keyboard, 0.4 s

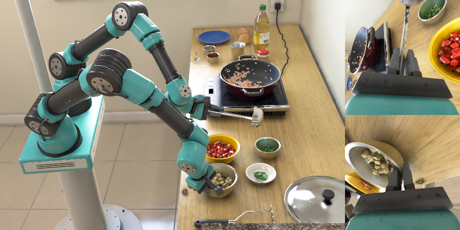R 40 1049 1098, 24 94 24, -66 34 -67, 8. L 108 944 1423, 89 43 13, -26 73 -63, 15. Camera 1098, -4 55 83, 100 8 0

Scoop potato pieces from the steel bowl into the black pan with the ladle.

R> a1 r8 i5 j5 x8 L> a10 r22 s32 i26 e12 l9 x15
